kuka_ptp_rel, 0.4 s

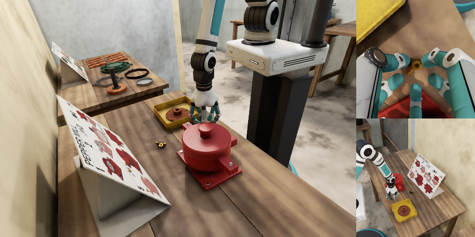R joints -27 31 129 -1 20 -71, 407 176 48, 0 -1 -100, -14 99 -1, 38, tips 0 -27 147, 25 -8 146, 16 22 146, -16 22 146, -25 -8 146. Torso joints 718. Camera 675 816 517, -20 -82 -54, -95 30 -10

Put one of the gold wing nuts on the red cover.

PTP_REL {A1 0.04, A2 4.80, A3 -1.18, A4 0.49, A5 -3.83, A6 0.10}
